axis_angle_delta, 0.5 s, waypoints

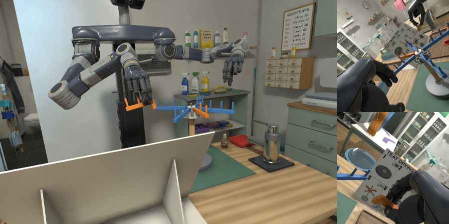R 531 -32 289, 26 3 -96, 96 0 26, 7, tips 15 36 124, 23 58 125, 7 58 125, -10 42 56, -22 41 51. L 444 376 322, 22 -27 -94, -60 72 -35, 40, tips 15 -19 125, 24 -74 125, 6 -74 125, -10 -40 66, -21 -39 59. Base. Camera 1178 -178 402, -92 32 -23, 34 94 -5

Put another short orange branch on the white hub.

right position: -2.6 13.7 -1.2; rotation: -0.58 0.80 -0.16 15.0; gripper: 0.0; thumb: 0.2 1.9 -0.7; index: -0.1 -0.8 -0.3; middle: -0.2 -0.8 -0.4; ring: 0.0 0.0 0.0; little: 0.1 -0.1 0.1
left position: 0.0 0.1 0.0; rotation: -0.98 -0.18 -0.01 0.1; gripper: 3.9; thumb: 0.0 0.0 0.0; index: 0.0 0.0 0.0; middle: -0.1 0.0 0.1; ring: 0.0 0.0 -0.1; little: 0.0 0.0 0.0
base: 0.0 0.0 0.0
